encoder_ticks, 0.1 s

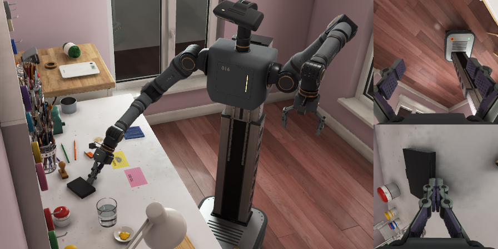R joints -6 43 89 25 -46 -62, 532 -493 20, 60 -23 -77, -72 27 -64, 0. L joints 4 147 109 146 -78 11, 402 337 454, 0 0 -100, 0 -100 0, 106. Torso joints 754. Camera 1808 466 1346, -78 -31 -55, -39 92 3
1977,2535,3065,2332,1519,1342,0,2095,3716,3292,3707,1161,2170,106,754

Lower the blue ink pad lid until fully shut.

2075,2489,2969,2341,1512,1255,0,2094,3716,3292,3707,1161,2170,106,754
